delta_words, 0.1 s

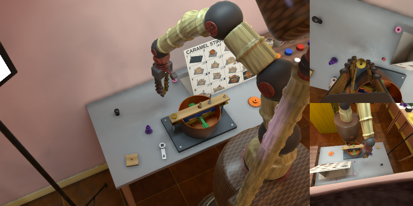R -33 1093 920, -1 100 1, 74 0 68, 26. Camera 2067, -5 79 61, 100 7 0

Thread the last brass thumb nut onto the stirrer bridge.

R right 49 up 23 near 11 ccw 19 tipright 1 close 6
